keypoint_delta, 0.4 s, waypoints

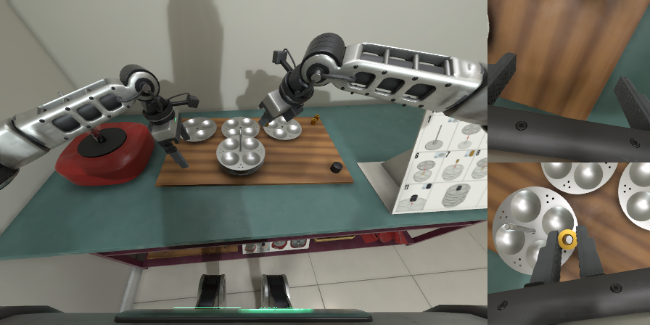R 65 279 394, -32 86 40, 77 -1 63, 18. L -182 359 354, 17 98 4, 18 0 -98, 110. Base. Head 0 50. Camera 453, 0 77 64, 100 0 0

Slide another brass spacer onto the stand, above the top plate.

R446492472503501497472501478 L500500500 B500500500
